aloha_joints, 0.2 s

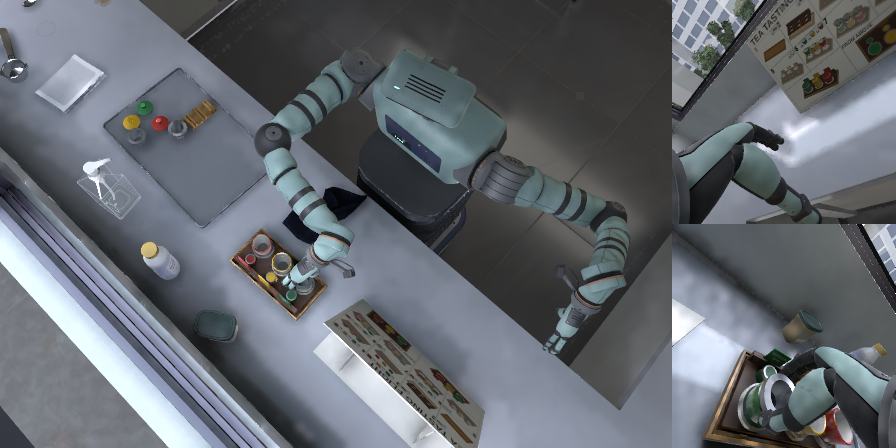R joints 107 27 -79 87 97 -113 139, 571 29 79, 0 1 -100, 94 -35 0, 47, tips 13 9 105, 17 68 105, 3 70 105. L joints -35 57 80 124 118 -109 48, 253 563 144, 0 -1 -100, -94 -34 0, 81, tips 13 10 103, 18 -89 104, 3 -89 105. Torso joints 170. Base. Camera 781 306 1479, -26 -22 -94, -68 73 2
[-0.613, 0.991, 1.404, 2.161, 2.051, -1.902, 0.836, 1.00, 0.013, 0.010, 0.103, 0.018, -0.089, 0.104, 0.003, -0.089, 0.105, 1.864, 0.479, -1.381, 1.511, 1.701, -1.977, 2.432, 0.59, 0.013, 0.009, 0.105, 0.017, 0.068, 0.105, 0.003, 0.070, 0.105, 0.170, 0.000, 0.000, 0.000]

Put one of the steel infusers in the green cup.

[-0.612, 0.992, 1.403, 2.161, 2.051, -1.902, 0.836, 1.00, 0.013, 0.010, 0.103, 0.018, -0.089, 0.104, 0.003, -0.089, 0.105, 1.858, 0.478, -1.384, 1.514, 1.694, -1.973, 2.434, 0.40, 0.014, 0.021, 0.104, 0.017, 0.061, 0.104, 0.003, 0.066, 0.104, 0.170, 0.000, 0.000, 0.000]
